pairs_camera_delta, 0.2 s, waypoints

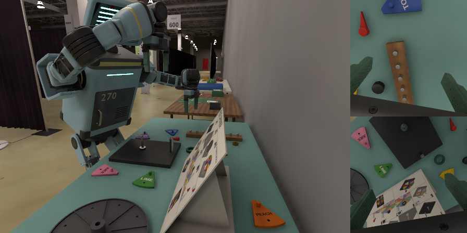R -75 -199 783, 0 96 27, 56 -22 80, 110. L 100 -46 1168, -1 96 26, 56 -21 80, 110. Base. Camera 433, 0 -96 -27

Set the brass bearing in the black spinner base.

R: position x=-2 y=-1 z=+1 rotation rx=-0.1 ry=+0.0 rz=+0.0 | L: position x=-2 y=-1 z=+1 rotation rx=-0.3 ry=-0.8 rz=+0.1 | base forward=+40 left=+5 turn_left=-1.7
